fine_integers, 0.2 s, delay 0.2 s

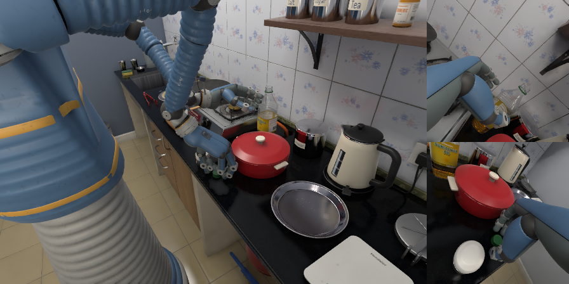R 511 -118 26, 0 0 -100, 67 -74 0, 54, tips 26 34 198, 42 114 200, 11 115 200, -18 65 107. L 817 31 189, 57 -77 -29, -80 -60 0, 104, tips 27 -10 198, 37 -139 200, 7 -140 200, -22 -141 194. Camera 163 -796 672, 38 74 -55, 87 -49 -7
51095,-11778,2591,-29266,-11324,24,5426,2626,3419,19819,4197,11383,19988,1107,11488,19980,-1842,6466,10675,81700,3071,18913,19399,-9733,14338,10405,2661,-970,19817,3686,-13937,19987,729,-13992,19951,-2190,-14061,19360

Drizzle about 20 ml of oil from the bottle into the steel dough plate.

51098,-11727,2567,-29272,-11362,77,3853,2674,4277,19833,4201,10428,19997,1104,10522,19984,-1906,6458,10602,84230,-147,17613,19408,-9731,14328,10405,2680,-984,19814,3684,-14019,19986,727,-14008,19952,-2192,-14040,19360
